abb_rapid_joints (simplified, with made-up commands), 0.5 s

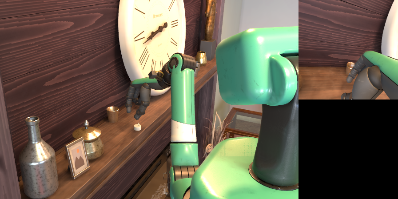R joints 58 64 84 38 -110 -3, 584 -502 95, 23 22 -95, 90 -41 13, 17, tips 21 32 153, 23 84 155, 8 55 93. Camera -2 390 580, 47 -80 -38, -86 -51 1
MoveAbsJ [57.8,63.8,84.4,38.4,-110.1,-2.6], v10, fine, tool0;
g_MoveTo 17.0;
Set_thumb [21.1,31.9,152.9];
Set_index [22.8,84.0,154.9];
Set_middle [8.1,54.6,92.8];

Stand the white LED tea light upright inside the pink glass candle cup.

MoveAbsJ [59.9,67.1,72.2,34.5,-107.0,-8.5], v150, fine, tool0;
Set_thumb [21.2,32.1,153.0];
Set_index [22.2,84.1,154.8];
Set_middle [8.0,54.8,93.0];
